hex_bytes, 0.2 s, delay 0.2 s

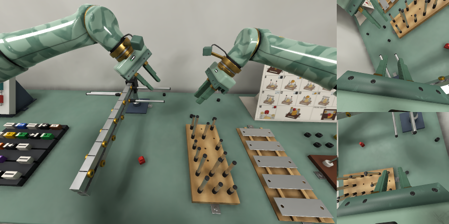R 113 271 370, -54 84 -1, -2 0 100, 28. L -53 221 388, 57 82 8, -61 49 -62, 28. Base. Head 17 43. Camera 430, 0 68 73, 100 0 0

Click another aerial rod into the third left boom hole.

6E076674A7DB68C7E0BE49488218EC7677EC647BE5800800800800800
